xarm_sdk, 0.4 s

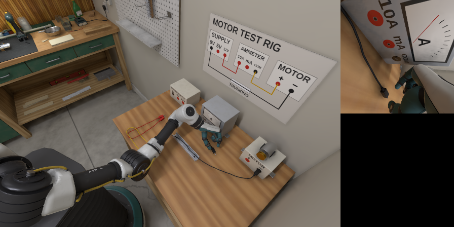R 535 -526 40, -48 -46 -74, 69 -72 0, 16, tips 15 25 124, 15 69 125, 6 43 74, -10 41 66, -21 39 59. Base. Camera 88 -530 767, 57 30 -76, 43 -90 -3
arm.set_servo_cartesian([535.1, -526.4, 39.8, -179.8, 42.0, 44.0])
arm.set_gripper_position(145)
arm.move_thumb(14.9, 24.8, 123.8)
arm.move_index(14.9, 68.9, 125.2)
arm.move_middle(6.5, 43.5, 74.1)
arm.move_ring(-9.7, 40.6, 65.7)
arm.move_little(-21.2, 38.7, 59.2)
base.move(0.0, 0.0, 0.0)

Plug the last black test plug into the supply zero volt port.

arm.set_servo_cartesian([535.1, -526.1, 14.9, -179.8, 41.9, 44.0])
arm.set_gripper_position(143)
arm.move_thumb(15.0, 24.8, 123.8)
arm.move_index(14.8, 68.5, 125.1)
arm.move_middle(6.4, 43.3, 73.9)
arm.move_ring(-9.8, 40.6, 65.8)
arm.move_little(-20.6, 38.8, 58.9)
base.move(0.1, 0.0, 0.0)
